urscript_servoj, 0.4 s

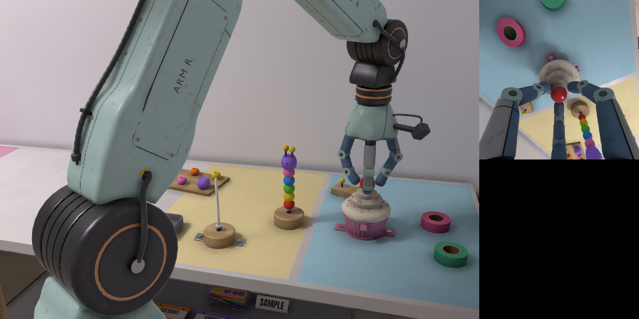R joints 17 17 97 4 55 -156, 458 -142 105, 1 0 -100, -72 69 0, 33, tips 0 -25 147, 21 12 147, -21 12 146. Torso joints 161. Base. Camera -338 -360 475, 79 49 -37, 51 -86 -4
servoj([0.3029, 0.2967, 1.6901, 0.0763, 0.9640, -2.7140])
rq_move(196)
set_thumb([0.000, -0.025, 0.147])
set_index([0.021, 0.012, 0.147])
set_middle([-0.021, 0.012, 0.146])
set_torso([0.161])
set_base([0.000, 0.000, 0.0000])

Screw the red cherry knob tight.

servoj([0.3015, 0.2971, 1.6894, 0.0743, 0.9632, -2.5000])
rq_move(237)
set_thumb([0.000, -0.020, 0.146])
set_index([0.014, 0.009, 0.147])
set_middle([-0.015, 0.009, 0.147])
